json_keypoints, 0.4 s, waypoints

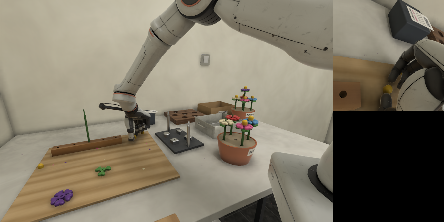R 730 -316 9, 0 0 -100, 26 -97 0, 13, tips 25 42 155, 25 92 156, 8 61 105, -14 57 93, -31 55 85. Base. Camera 290 298 365, 37 -89 -27, -92 -38 -1
{"arm": {"points": [730.1, -315.9, 128.9, 725.4, -300.0, 8.9, 733.9, -332.0, 8.9], "thumb": [24.5, 42.1, 154.5], "index": [24.9, 91.5, 156.4], "middle": [8.4, 61.4, 105.3], "ring": [-13.9, 56.6, 93.3], "little": [-30.6, 55.2, 84.7]}, "base": [0.0, 0.0, 0.000]}

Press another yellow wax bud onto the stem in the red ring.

{"arm": {"points": [730.4, -316.1, 128.5, 727.0, -305.2, 8.5, 732.9, -327.4, 8.5], "thumb": [24.5, 48.0, 154.5], "index": [25.5, 83.8, 156.7], "middle": [8.3, 61.5, 105.5], "ring": [-14.0, 56.2, 92.7], "little": [-30.0, 55.6, 84.4]}, "base": [-0.2, 0.1, 0.000]}
